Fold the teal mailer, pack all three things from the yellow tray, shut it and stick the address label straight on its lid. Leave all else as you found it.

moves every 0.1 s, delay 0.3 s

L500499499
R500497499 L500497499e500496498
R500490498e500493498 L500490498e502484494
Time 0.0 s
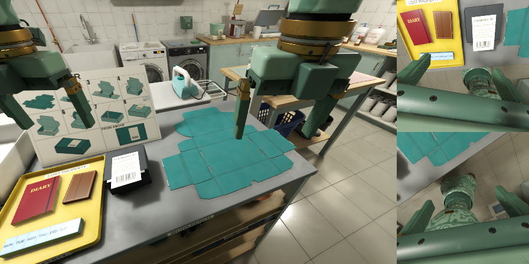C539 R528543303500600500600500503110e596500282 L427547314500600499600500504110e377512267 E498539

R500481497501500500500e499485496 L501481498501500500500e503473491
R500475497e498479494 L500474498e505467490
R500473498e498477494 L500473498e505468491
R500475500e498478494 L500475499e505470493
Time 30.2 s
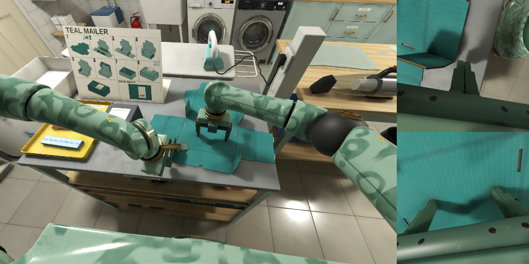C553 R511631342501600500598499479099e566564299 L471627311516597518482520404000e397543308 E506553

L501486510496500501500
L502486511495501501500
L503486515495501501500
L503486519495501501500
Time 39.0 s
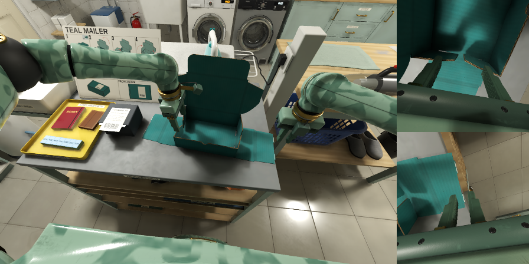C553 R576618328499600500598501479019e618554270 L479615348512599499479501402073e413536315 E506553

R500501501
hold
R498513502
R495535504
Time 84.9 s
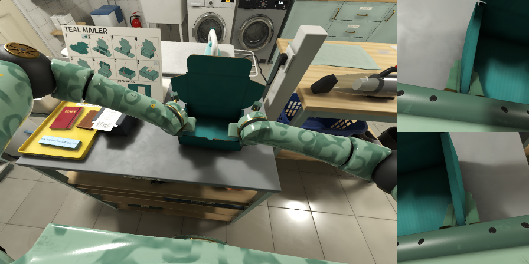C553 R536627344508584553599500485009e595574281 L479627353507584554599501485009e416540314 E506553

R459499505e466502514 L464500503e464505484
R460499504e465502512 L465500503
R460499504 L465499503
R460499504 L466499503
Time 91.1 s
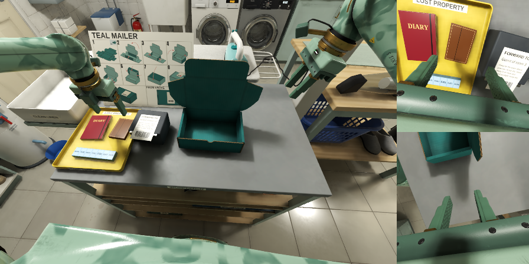C553 R566578347475597502510500600041e605552284 L413604349501600505600499490094e375528287 E506553

L478526503499497501500
L492510501
hold
hold
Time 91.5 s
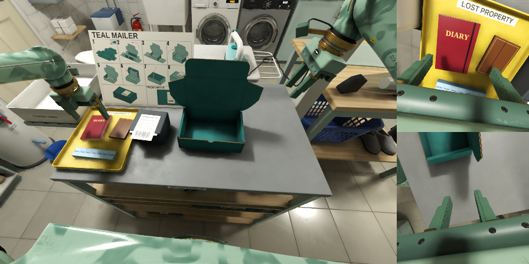C553 R566578347475597502510500600041e605552284 L392616351500600500600500501103e374534287 E506553

hold
hold
L498513502
L497525504
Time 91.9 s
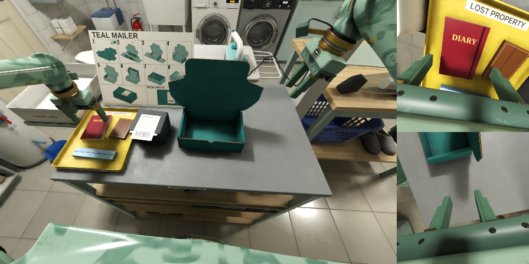C553 R566578347475597502510500600041e605552284 L392617351500600500600500501103e374534287 E506553

L498526504
L499519502
L500512500
L500508499
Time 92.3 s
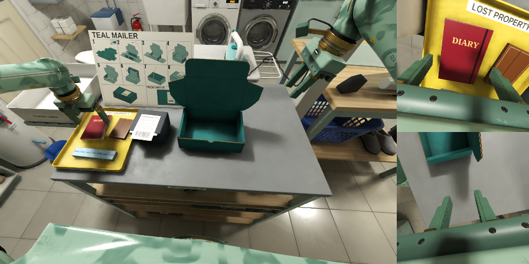C553 R566578347475597502510500600041e606552284 L391624352500600500600500501103e376538289 E506553

hold
L500501500
hold
L500500499500500500475
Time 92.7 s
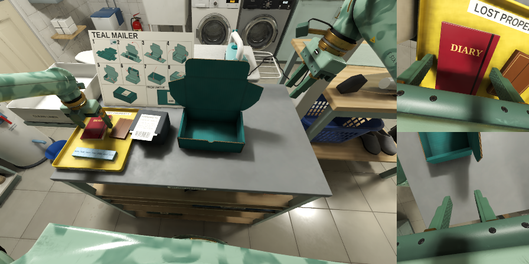C553 R566578347475597502510500600041e606552284 L391629352500600500600500501103e377539290 E506553

hold
hold
hold
L500489500
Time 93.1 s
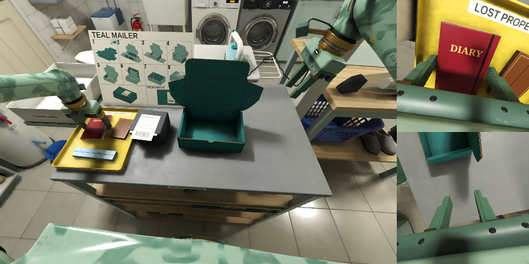C553 R566578347475597502510500600041e606552284 L391629352500600500600500501084e377539290 E506553

L500470500500500500493e495485494
L500466499500500500504
L500481498
L500495499
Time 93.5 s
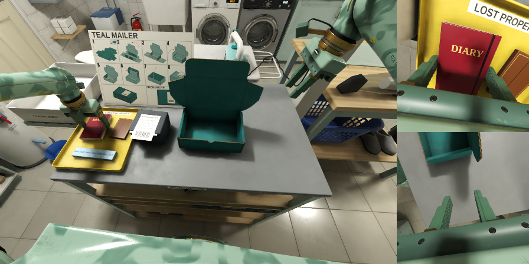C553 R566578347475597502510500600041e606552283 L391626352500600500600500501084e377539290 E506553

L500499501
hold
hold
hold
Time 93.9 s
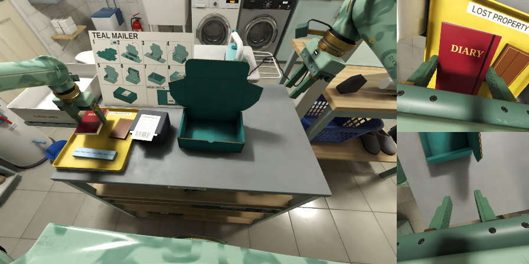C553 R566579347475597502510500600041e605552283 L391620352500600500600500501084e375535288 E506553

hold
L511478498500501500500
L525459495
L543464491500502500500
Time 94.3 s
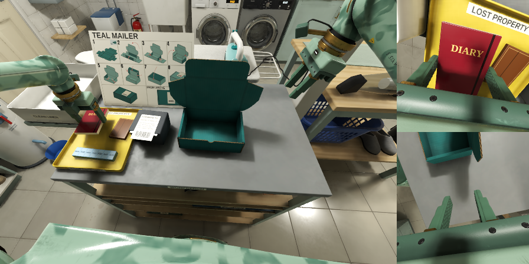C553 R566579347475597502510500600041e605552284 L391620353500600500600500501084e375535288 E506553

L558481489
L566493489499503500500e518488520
L567496489500503500500e522487522
L567497488500503500500
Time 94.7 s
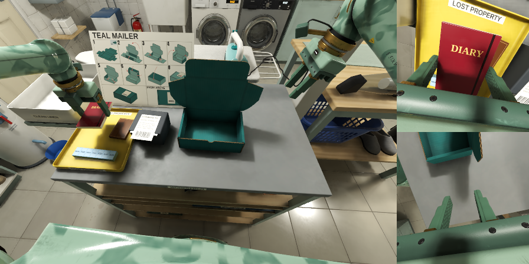C553 R566579347475597502510500600041e605552284 L407607350500600500600500499084e376530289 E506553

L567497488500503499500
L567499489
L567499491500502499500
L568500493500502500500
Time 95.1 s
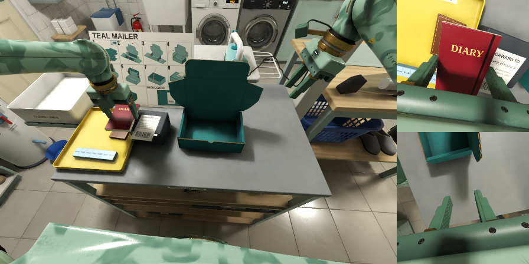C553 R566579347475597502510500600041e605553284 L436607346499600500600501495084e387525299 E506553

L568500496500502500500e553496526
L567500500e556496522
L567500502
L567500504
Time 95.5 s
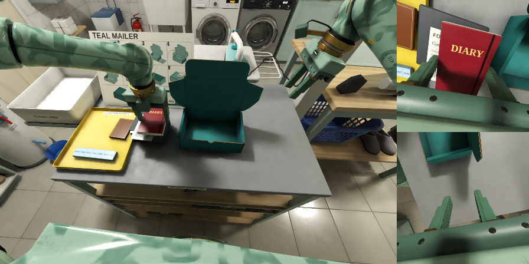C553 R566579347475597502510500600041e605553284 L464607343499600500600501492084e406523310 E506553

L566500504
L563504504
L556509504
L535521504
